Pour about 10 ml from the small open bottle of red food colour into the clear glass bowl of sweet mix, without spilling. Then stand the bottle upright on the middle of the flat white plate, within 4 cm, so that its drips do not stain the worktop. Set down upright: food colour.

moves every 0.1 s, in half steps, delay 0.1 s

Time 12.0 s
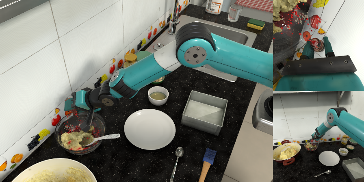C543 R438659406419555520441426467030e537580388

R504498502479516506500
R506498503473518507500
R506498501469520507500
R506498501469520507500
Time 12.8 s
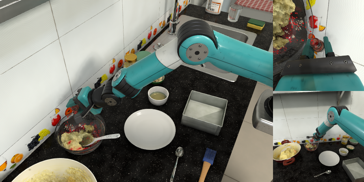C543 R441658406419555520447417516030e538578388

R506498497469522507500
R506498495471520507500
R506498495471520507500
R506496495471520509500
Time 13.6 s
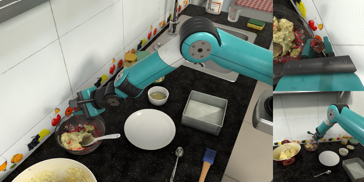C543 R443657404419555520467429562030e539575387

hold
hold
R500500500500500500500
hold
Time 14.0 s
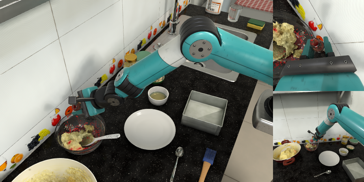C543 R443657404419555520470431566030e539575387

hold
hold
hold
hold
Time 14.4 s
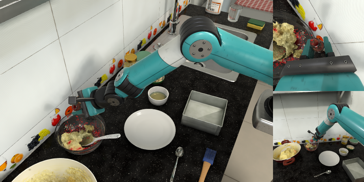C543 R443657404419555520470431566030e539575387

hold
hold
hold
hold
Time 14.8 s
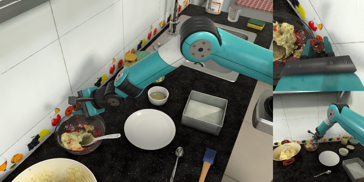C543 R443657404419555520470431566030e539575387

hold
hold
hold
hold
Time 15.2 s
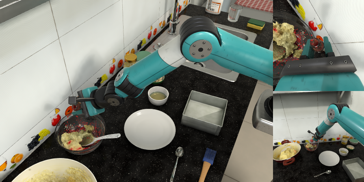C543 R443657404419555520470431566030e539575387

hold
hold
hold
R516498496492500501500
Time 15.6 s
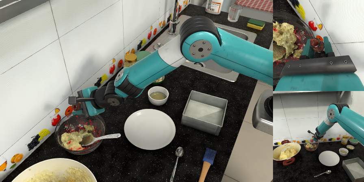C543 R443657404419555520470431566030e539575387

R532498495482500504500
R550494495474500505500
R561496491468498503500
R571494490464498504500
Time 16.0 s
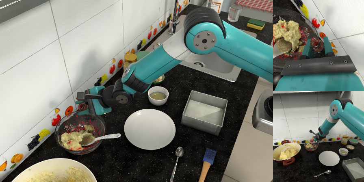C543 R452656402418556511471442577030e543568390

R577498490464498502500
R585500489466494500500
R593502490466492498500
R602504491465490496500
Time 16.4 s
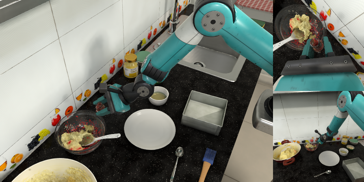C543 R469656400417556495469463588030e549561399

R605506489465488494500
R608510490467488491500
R606514491469488491500
R602524491473490491500
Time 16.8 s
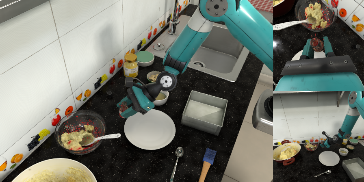C543 R491658398421557476461486591030e555559412

R596536492477490490500
R580554493483492494500
R560566498489494495500
R534562498
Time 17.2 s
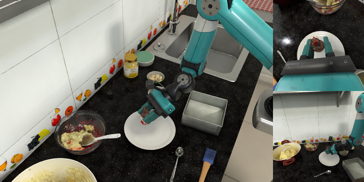C543 R508668397426557465456499590030e556569426

R518550498498498498500
R506538499
R502526500
R500514500
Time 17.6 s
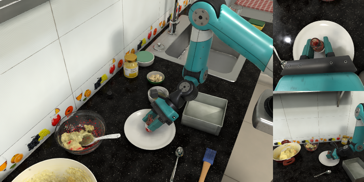C543 R510676397426557463456500590030e554578430

hold
hold
hold
hold
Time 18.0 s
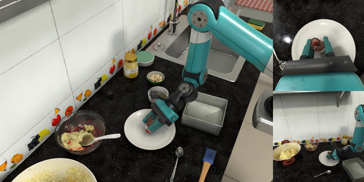C543 R510676397426557463456500590030e554578430

hold
hold
hold
hold
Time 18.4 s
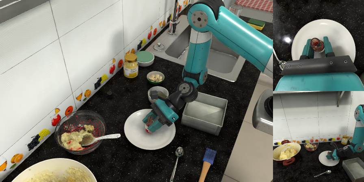C543 R510676397426557463456500590030e554578430

R500502500500500500540
R500502500500500500540
R500500500500500500540
R500498500500500500527
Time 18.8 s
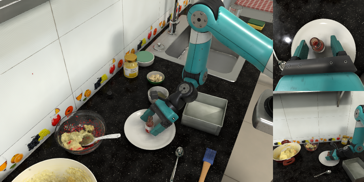C543 R510677397426557463456500590083e554579430

hold
hold
hold
R508490503
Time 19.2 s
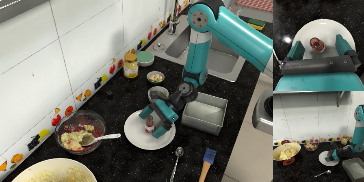C543 R510677397426557463456500590094e554579430

R519476510
R534454516
R541434522
R542418520
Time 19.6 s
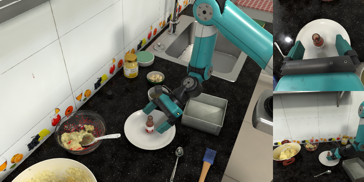C543 R516668400426557464456500590094e561570432

R534416518
R525432511
R517450508
R508474503
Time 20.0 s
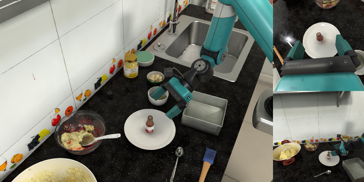C543 R522654403426557464456500590094e572555430

hold
hold
hold
hold
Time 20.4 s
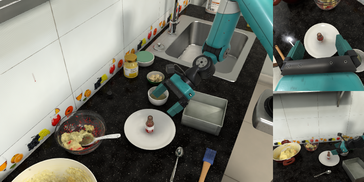C543 R523652403426557463456500590094e573554429

hold
hold
hold
hold
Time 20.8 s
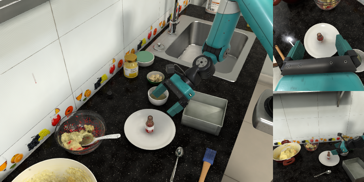C543 R523652403426557463456500590094e573554429

hold
hold
hold
hold
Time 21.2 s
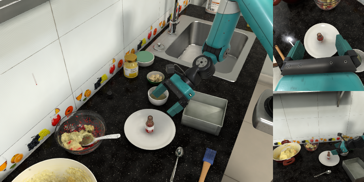C543 R522652403426557463456500590094e573554429

hold
hold
hold
hold
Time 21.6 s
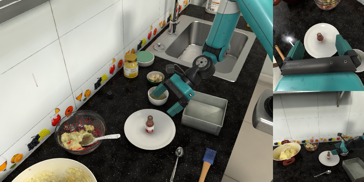C543 R522652403426557463456500590094e573554429

hold
hold
hold
hold
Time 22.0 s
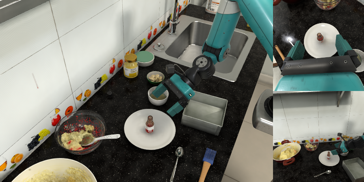C543 R522652403426557463456500590094e573554429

hold
hold
hold
hold
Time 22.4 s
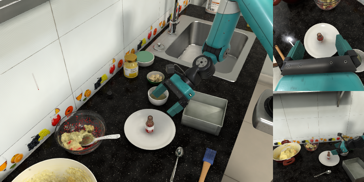C543 R522652403426557463456500590094e573554429

hold
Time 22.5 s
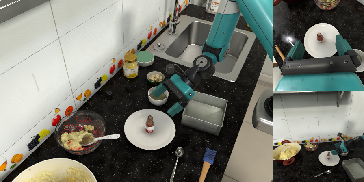C543 R522652403426557463456500590094e573554429

hold
hold
hold
hold
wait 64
done
